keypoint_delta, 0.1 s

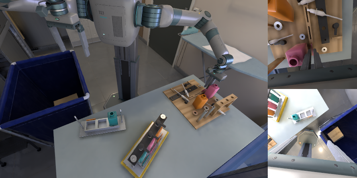R -287 318 538, 0 100 0, -95 0 30, 128. L 613 716 685, 0 100 0, -45 0 89, 10. Base. Camera 789, 1 74 67, 100 -1 0

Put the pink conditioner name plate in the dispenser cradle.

R500500500 L500503500499500499499500499 B500500500
